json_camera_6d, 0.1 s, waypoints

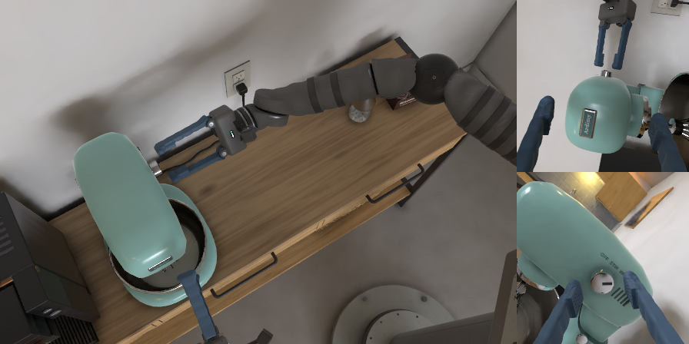R -184 -22 971, -85 48 -20, -31 -78 -54, 56. L -133 209 904, -40 -89 22, -8 27 96, 124. Camera 1255, 1 -39 -92
{"right": {"position": [-0.184, -0.022, 0.971], "rotation": [0.420, 0.401, -0.814, -0.308, -0.781, -0.544], "gripper": 0.056}, "left": {"position": [-0.133, 0.209, 0.904], "rotation": [0.915, -0.365, 0.175, -0.076, 0.268, 0.960], "gripper": 0.124}}

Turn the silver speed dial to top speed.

{"right": {"position": [-0.136, -0.050, 0.983], "rotation": [0.423, 0.404, -0.811, -0.306, -0.779, -0.547], "gripper": 0.056}, "left": {"position": [-0.133, 0.208, 0.904], "rotation": [0.914, -0.365, 0.175, -0.077, 0.269, 0.960], "gripper": 0.124}}
